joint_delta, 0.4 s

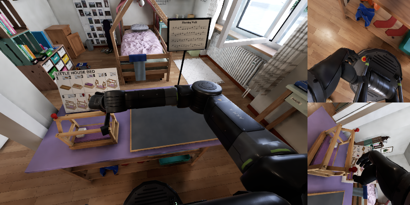R joints 79 4 -88 96 34 -57 21, 467 182 1014, 54 0 -84, 26 95 17, 37, tips 14 21 124, 21 73 125, 4 73 125, -12 74 121, -28 75 109. L joints -34 19 -3 72 56 -31 36, 68 259 510, -6 -76 -65, -42 -57 71, 60, tips 15 -9 124, 21 -84 126, 4 -84 125, -12 -85 122, -28 -87 109. Torso joints 344. Base. Head -8 46. Camera 74 -9 1437, 68 -10 -73, -14 -99 0

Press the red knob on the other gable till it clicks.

R529494537451670497437500t500500500i500500501r500501500l500500500 L500500500499501500499501t500500500i500500500m500500500r500500500
